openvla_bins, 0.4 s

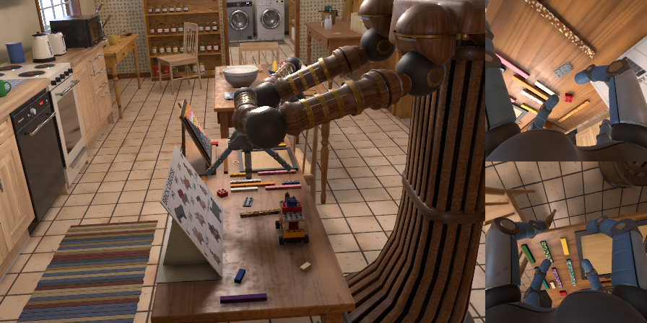R 238 -176 2222, 5 92 39, -80 26 -54, 109, tips 0 -64 179, 63 0 179, 0 65 179, -65 0 179. L 22 47 1694, 5 92 39, 2 39 -92, 50, tips 0 35 165, 146 0 157, 0 -35 165, -144 0 159. Base. Camera 1598, -4 -92 -39

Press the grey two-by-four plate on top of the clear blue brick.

128 128 128 128 128 128 142 128 128 128 128 128 128 128 128 128 128 128 128 126 154 155 129 155 140 66 128 128 128 128 128 128 128 128 128 128 128 128 128 128 128
